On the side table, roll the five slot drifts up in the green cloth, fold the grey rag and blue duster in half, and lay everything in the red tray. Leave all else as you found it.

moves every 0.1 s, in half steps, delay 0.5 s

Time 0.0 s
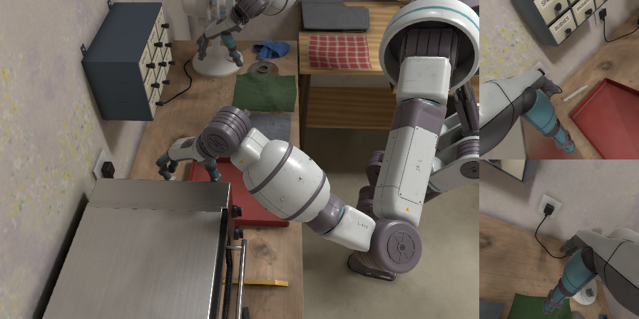C548 R472714567500600500408500538119t521486652i530630654m506630655e562686650 L460710427500600501592501462119t521513652i530370654m506370654e572713377

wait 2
R499500504 L497500503
R498500506 L495500505 B499500501
R498500508 L494500507 B498500502
R498500508500502500500 L494500507500502500500 B497500503
R498498508 L492500508 B497500503
R497500510 L489500511 B496500504
R494500513500502500500 L488500515500502500500 B496500504
R493500517 L485500517 B496500505
R493500517500502500500 L485500519500502500500 B495500506
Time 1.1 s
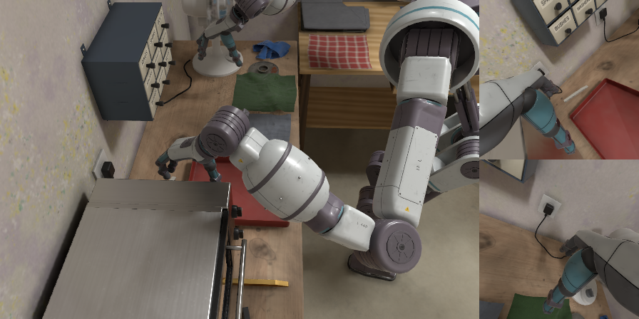C548 R472714568500600500408500538119t521486652i530630654m506630655e563686650 L460710427500600500593500462119t521513652i530370654m506370654e572712376

R495502519500502500500 L482500520500502500500 B494500506
R495500519500502500500 L482498522 B494500506
R494498523500504500500 L480498521501502502500 B493500507
R491500525 L477500525500504500500 B493500508
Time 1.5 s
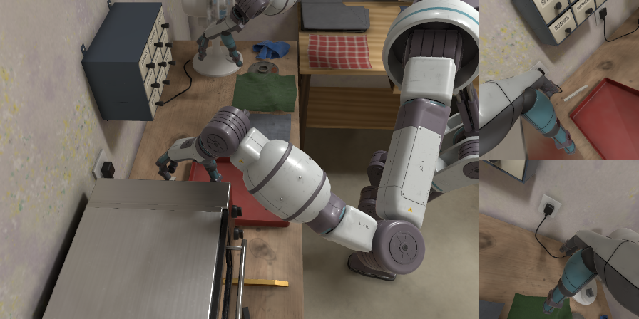C548 R472714568500600499408500539119t521486652i530630654m506630655e564685649 L460710427500600500592500462119t521513652i530370654m506370654e572709374

R491500526500504500500 L477502525500504500500 B492500508
R491500526 L476500527 B492500508
R493500527500504500500 L476502529502504501500 B492500509
R492498529e509492513 L473498530 B491500510
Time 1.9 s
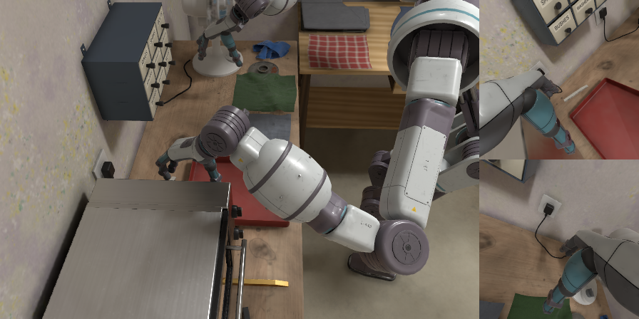C548 R472714568500600499408500538119t521486652i530630654m506630655e565685648 L460709427500600500593500462119t521513652i530370654m506370654e574706371

R490500530500504500500e510490515 L471500531500504500500 B491500510
R489500532 L471500531499504502500 B490501510
R489500532499504502500 L470500533 B490501510
R489500532499504502500 L468502533502504501500 B490500511
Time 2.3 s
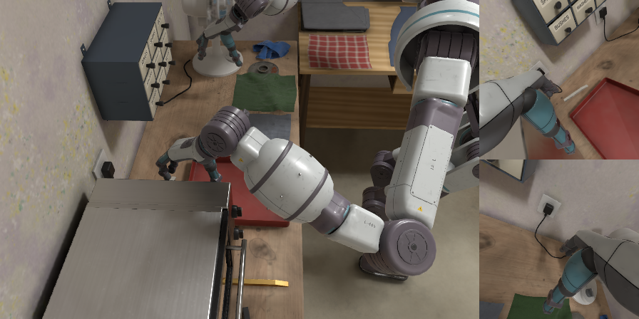C548 R472714568500600499408501538119t521486652i530630654m506630655e567685647 L460710427500600500593500462119t521513652i530370654m506370654e575701368

R489500534502504501500 L468500533 B490500511
R488502536502504501500 L468500535500504500500 B490500511
R488500536500506500500 L467500537499504502500 B489500511
R488500536 L465500536499504502500 B489500511
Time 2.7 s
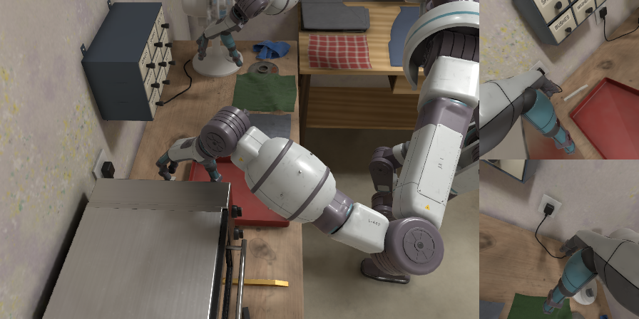C548 R472714568501600499408501538119t521486652i530630654m506630655e569684646 L460710427500600500592500462119t521513652i530370654m506370654e576696365

R488500536500504500500 L465500536502504501500 B489500512
R488500536500506500500 L465500536502506501500 B489500512
R488500536500506500500e510492515 L465502536 B489500512
R488500536500504500500 L465502536499504502500 B489500511
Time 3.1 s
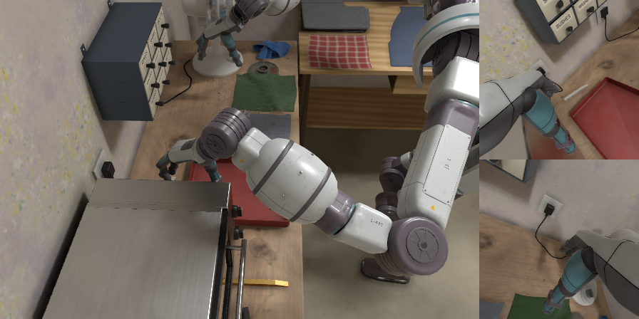C548 R472714567500600500408500538119t521486652i530630654m506630655e570684644 L460710427500600500593500462119t521513652i530370654m506370654e577696366

R488498536500504500500 L467500539500504500500 B489500511
R488500538500504500500 L467500539500504500500 B489500512
R488500538499504502500 L465500538500504500500 B489500512
R488500536499506502500 L465500538499506502500 B489500512
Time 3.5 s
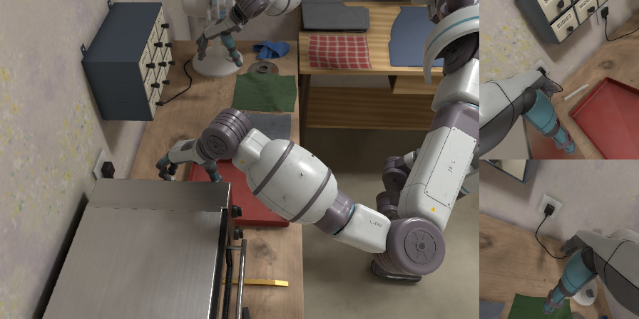C548 R472714567500600499408501539119t521486652i530630654m506630655e572683642 L460710426500600501592500462119t521513652i530370654m506370654e577700368

R489500534 L465500536 B489500511
R489500534502504501500 L468500535500504500500 B490500511
R489500534502504501500 L470500535500504500500 B490500511
R487502534500504500500e507490512 L468500533499504502500 B490500511
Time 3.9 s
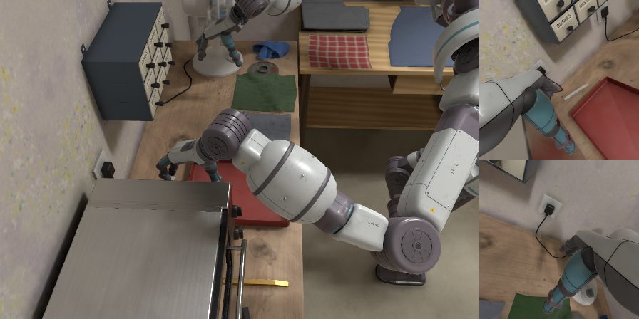C548 R472714567501600499407501538119t521486652i530630654m506630655e575683641 L460710426500600501593500462119t521513652i530370654m506370654e577702371

R489502532500504500500 L468502533499504502500 B490500510
R492498531500504500500 L471500531500504500500 B490500510
R490498530500504500500 L473500532500504500500 B491500510
R490500530500504500500 L473500530500504500500 B491500509
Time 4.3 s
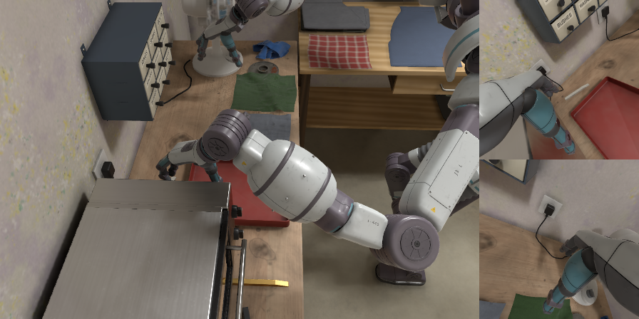C548 R472713567500600500408500538119t521486652i530630654m506630655e576683639 L460709426500600501593500462119t521513652i530370654m506370654e578704375

R490502528500504500500 L471500529 B492501509
R491502526500504500500 L474500528499502502500 B492501508
R491500525 L476500527499504502500 B492500508
R492500523500502500500 L477500523 B493500508
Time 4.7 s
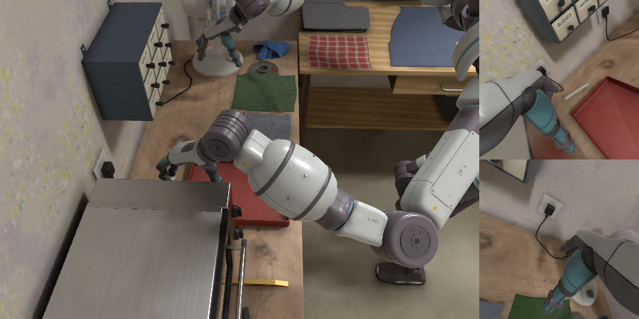C548 R472714567500600500407500538119t521486652i530630654m506630655e578681638 L460710426500600501593500462119t521513652i530370654m506370654e578704377

R494500523499504502500 L479498523500502500500 B493500507
R492500521 L480502521500502500500 B494500506
R493500519500502500500 L480502519 B494500506
R493498517 L483500518500502500500 B495500506
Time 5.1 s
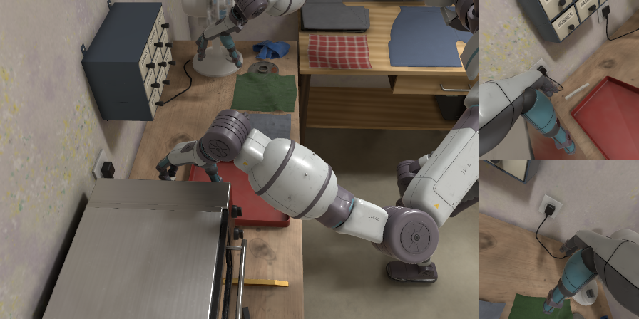C548 R472714567500600499408501538119t521486652i530630654m506630655e579681636 L460710426500600500593500463119t521513652i530370654m506370654e580704380

R494500515500502500500 L486500515 B495500505
R496500514 L488500513500502500500 B496500504
R497500512500502500500 L488500513 B497500504
R497500512 L491500512499502502500 B497500503
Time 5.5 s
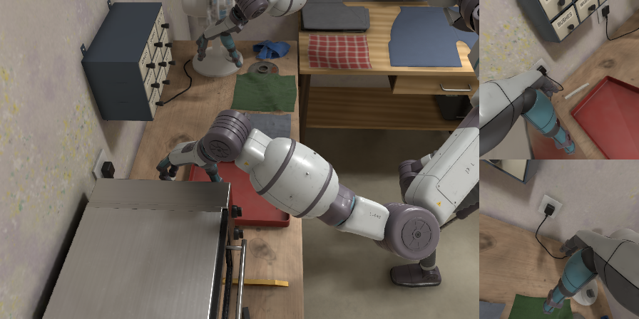C548 R472714567500600499408500538119t521486652i530630654m506630655e581681634 L460710426500600500593500463119t521513652i530370654m506370654e580704382

R495502509e501492504 L492500508 B497500503
L495500505
R499498502
R499500502500502500500 L498502501 B499500501
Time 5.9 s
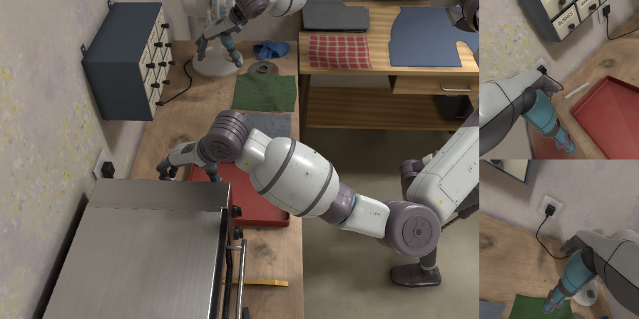C548 R472713566500600499407500538119t521486652i530630654m506630655e581681634 L460710426500600500593500463119t521513652i530370654m506370654e581703383

hold
hold
hold
hold
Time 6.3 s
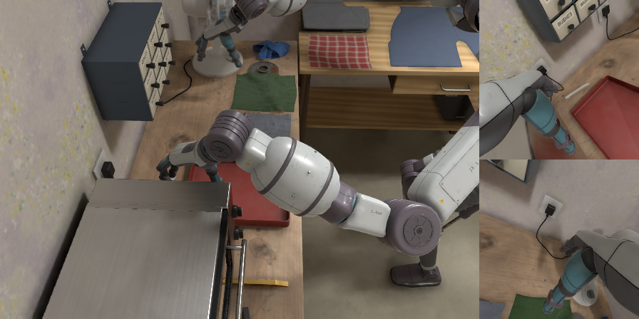C548 R472713566500600499407500538119t521486652i530630654m506630655e581680634 L460709426499600500593501463119t521513652i530370654m506370654e581703383

L500500500
hold
hold
hold
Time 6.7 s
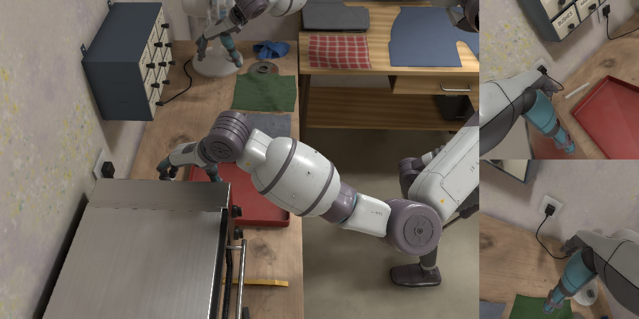C548 R472714566500600499408500538119t521486652i530630654m506630655e581680633 L460710426499600500593501463119t521513652i530370654m506370654e582703383

Le494520521
Le488538542
L499502504e485544554
Le483540555
L499500502e482538557
Le482534559
Le483530562
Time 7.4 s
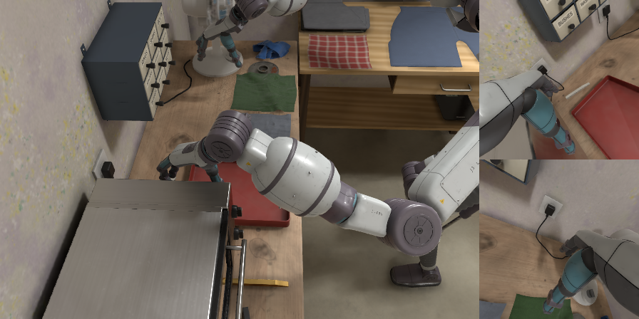C548 R472713566500600499408500538119t521486652i530630654m506630655e581680633 L460709425499600500593501463119t521514652i530370654m506370654e581707387

L499500502e484526558
Le490516539
hold
hold
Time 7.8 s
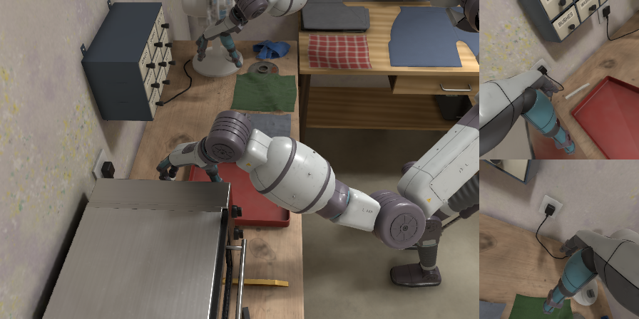C548 R472714566500600499408500538119t521486652i530630654m506630655e581680633 L460710425499600501593501463119t521514652i530370654m506370654e578716399

hold
hold
R512500501500498500500 L496502507t500499500i500501500m500501500
R526502503500494500500 L492502512t500496501i500504501m500505500
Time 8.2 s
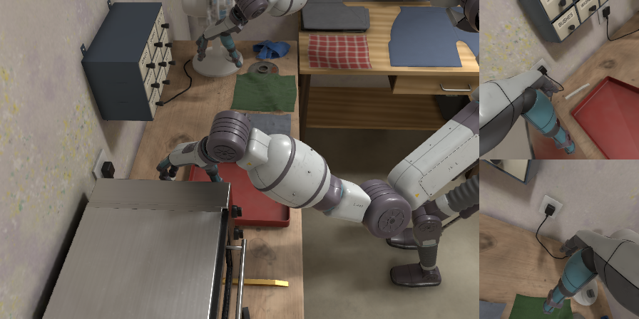C548 R472714566500600499408500538119t521486652i530630654m506630655e581680633 L460710426500600501593501463119t521514652i530370654m506370654e576719407

R544502508500492500500 L488504522t500492501i500507501m500508500
R556502509500488500500 L484504527t500490501i500509501m500510500
R572502509500486500500 L480506536500498500500t500489500i500510500m500511500
R584504510501484498500e555498556 L477506539t500490500i500510500m500511500
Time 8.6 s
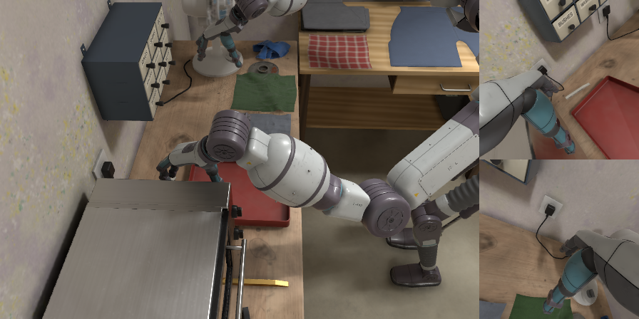C548 R472713566500600499408500538119t521486652i530630654m506630655e581680633 L460710425500600500593501463119t521514652i530370654m506370654e576719407

R590504512501482498500e560494560 L474508543500498500500t500490500i500510500m500511500
R589502514499480498500e563494557 L472512540498498501500t500490500i500510500m500511500
R589506516499480498500e566496555 L473520538t500489500i500511500m500511500
R588504520499482498500e568490554 L470524533500498500500t500489500i500510500m500511500
